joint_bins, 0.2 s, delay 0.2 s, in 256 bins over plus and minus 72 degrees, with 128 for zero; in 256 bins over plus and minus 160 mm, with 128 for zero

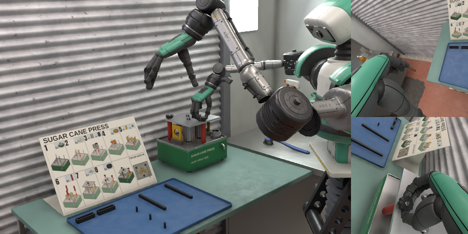R joints 52 88 -59 78 118 -58 -52, 442 -533 227, -1 -1 -100, 85 53 -1, 23, tips 12 27 124, 24 67 125, 6 64 124, -9 40 62, -21 40 56. L joints 88 41 -44 95 62 -109 38, 504 206 527, 0 0 -100, -100 0 0, 96, tips 15 12 123, 21 -106 124, 4 -106 125, -13 -107 122, -28 -104 102. Torso joints 447. Base. Camera 404 1315 739, 8 -96 -26, -100 -8 -4

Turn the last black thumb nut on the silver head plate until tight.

128 128 128 129 127 128 129 66 126 122 129 129 132 129 128 132 129 129 128 129 128 128 129 128 128 128 128 128 128 128 255 128 128 128 128 128 128 128 128 128 128 128 128 128 128 128 128 128 128 128
